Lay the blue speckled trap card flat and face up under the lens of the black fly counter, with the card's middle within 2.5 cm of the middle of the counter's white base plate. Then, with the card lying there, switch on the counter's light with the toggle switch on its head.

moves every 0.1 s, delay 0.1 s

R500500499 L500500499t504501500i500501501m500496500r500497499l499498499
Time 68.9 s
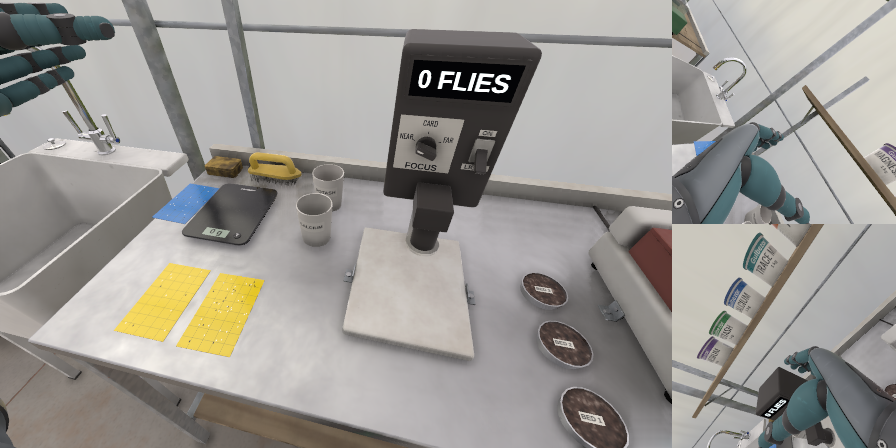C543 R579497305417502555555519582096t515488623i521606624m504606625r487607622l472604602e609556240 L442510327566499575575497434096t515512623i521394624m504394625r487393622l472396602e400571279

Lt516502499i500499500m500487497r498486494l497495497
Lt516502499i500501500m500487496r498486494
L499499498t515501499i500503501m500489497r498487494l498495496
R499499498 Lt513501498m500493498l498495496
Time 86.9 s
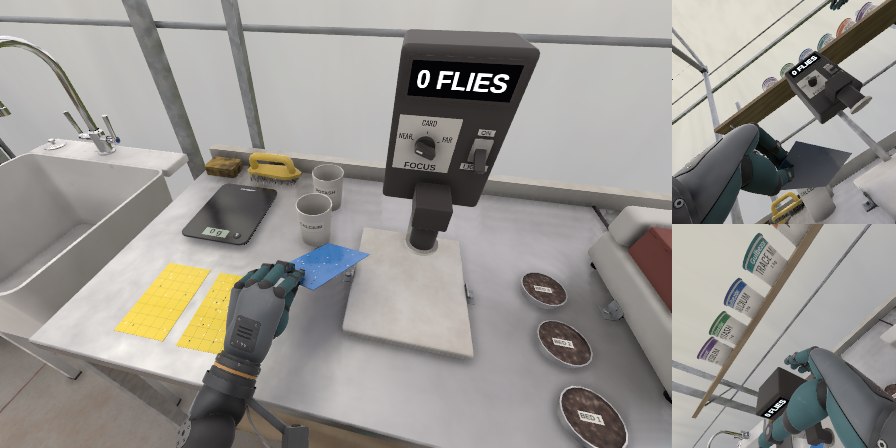C543 R579497306417502555555519582096t515488623i521606624m504606625r487607622l472604602e609556241 L483593321531531590487595471000t516461624i521448626m504450625r487453622l472451610e450611209

L549502502501503510500
L549505504501503512500
L544506505502502511500e498513537
L538505506502502509500
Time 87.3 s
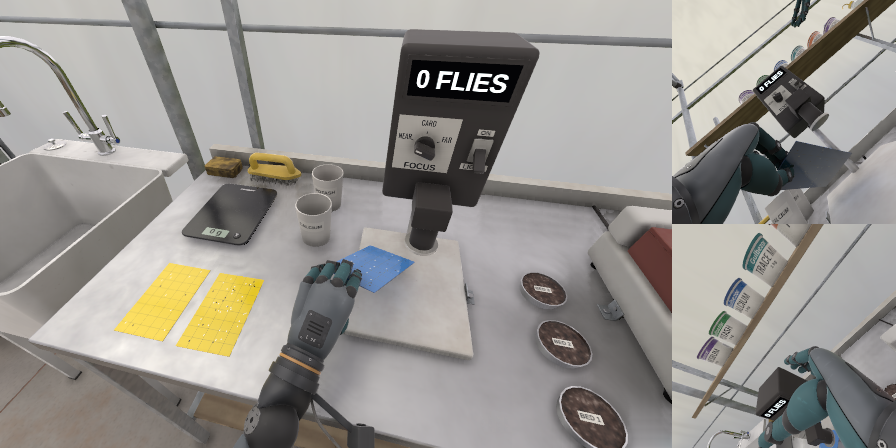C543 R578497306417502555555519582096t515488623i521606624m504606625r487607622l472604602e608556241 L509594321531535589471592474000t516461624i521448626m504450625r487453622l472451610e451616219

L530506505501502506500e500508532
L522509504500501503500e506504520
L515509504500500501500e508502511
L509509503e506501507
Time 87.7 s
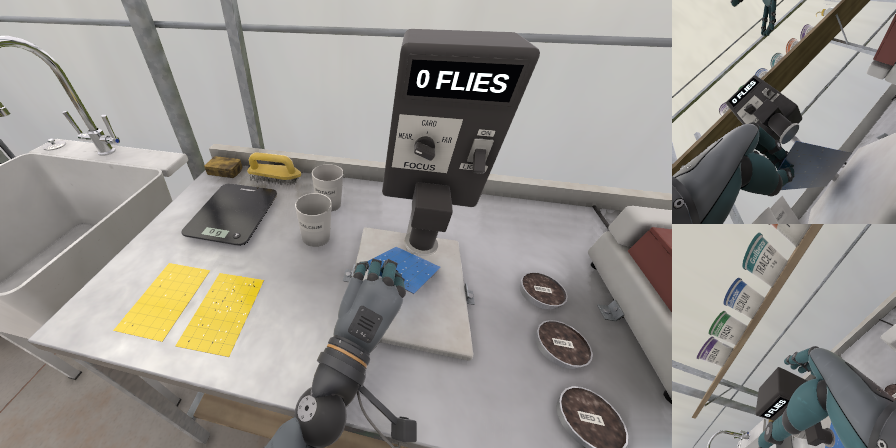C543 R578497306417502555555519582096t515488623i521606624m504606625r487607622l472604602e608556241 L523597324529536589461589476000t516461624i521448626m504450625r487453622l472451610e452619231

L504507502
hold
hold
hold
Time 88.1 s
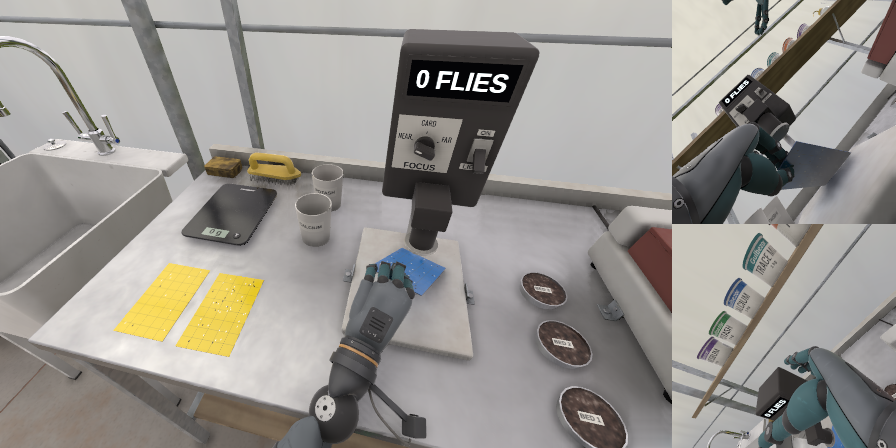C543 R578497306417502555555519582096t515488623i521606624m504606625r487607622l472604602e608556241 L526600325529536589461589476000t516461624i521448626m504450625r487453621l472451610e454619233

hold
hold
L498500499
Lt500489496i499511495
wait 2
L498501501494498499500t500493498i499507498r501502499e504500503
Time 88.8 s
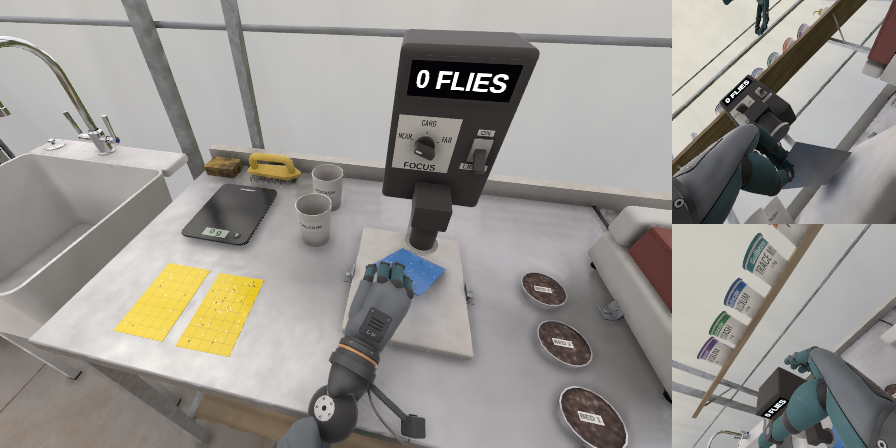C543 R578497306417502555555519582096t515488623i521606624m504606625r487607622l472604602e608556241 L525600325529536589461589476000t516461624i522449625m504450625r487453622l472451610e454619232

L498504501486496499500t500498500i499502500m500500499r500501500
L499509500483495499500t500501500i500499500m500499500r500499500l500499500e498502517
L498513499483495499500i500496500m500498500r500498500l500498500e497502518
L497513500483495498500t500501499i500497499m500497500r500497500l500497500e500501518
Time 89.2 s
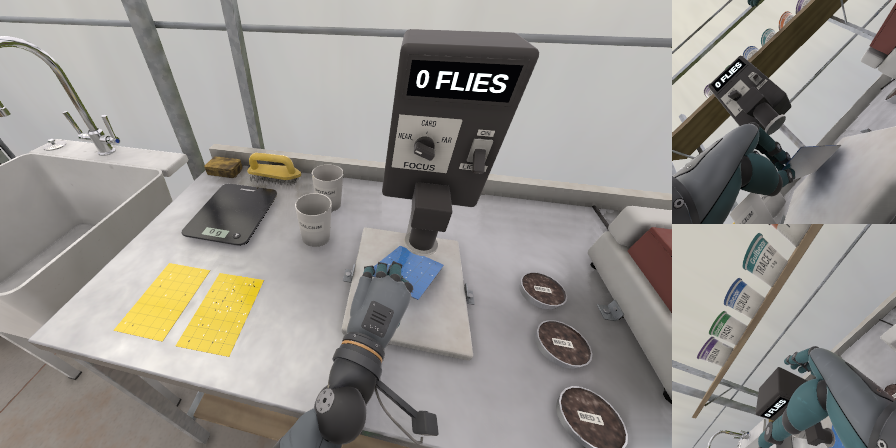C543 R578497306417502555555519582096t515488623i521606624m504606625r487607622l472604602e608556241 L525603325524553581464583457000t516463625i521448626m504449625r487453622l472451610e453620236

L497511501483495498500t500501499i500495500m500497500r500497500l500497500e503500518
L497510502483495499500t500506499i500490498m500491500r500492500l500491500e506500519
L498508502483495499500t499510500i500486500m500489501r500488500l501489500e509500521
L498505503483495499500t499510500i500489499l500490500e511499523
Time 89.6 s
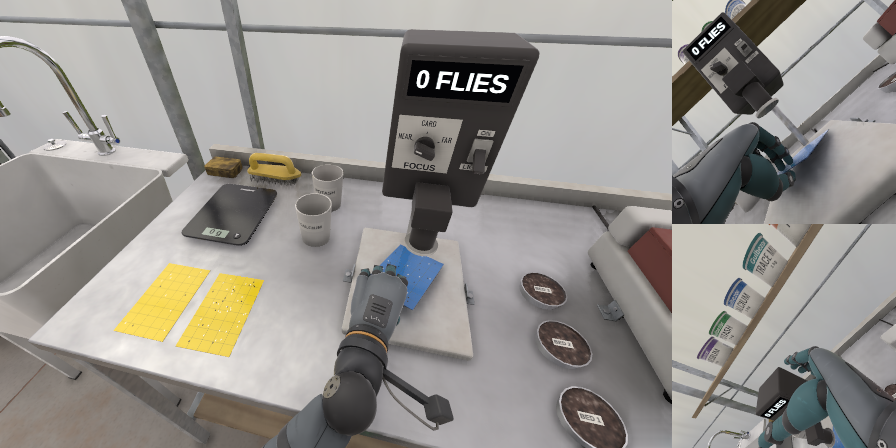C543 R578497306417502555555519582096t515488623i521606624m504606625r487607622l472604602e608556241 L524609325520570569469571437006t516466624i521443626m504445625r488449622l472446609e454620244

L498503502484495499500t500505500i500496500r500491500l500493500e511497522
L494501496490497499500t500500501i500502500l500495500e500498516
L490500489t500499501e486500509
L487498486503500499500e478500504
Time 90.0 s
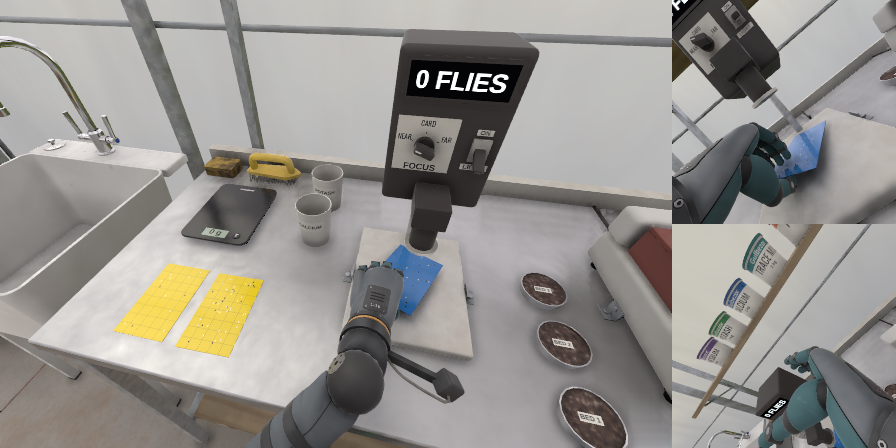C543 R578497305417502555555519582096t515488623i521606624m504606625r487607622l472604602e608556241 L523611325517583553474556421023t515473624i521434625m504436626r488436622l473435610e457619252

L487496485507500498500e474499501
L489491486511500496500t500499500e474498499
L491487488514500496500t500498500e478498494
L495490492510500497500e488499494
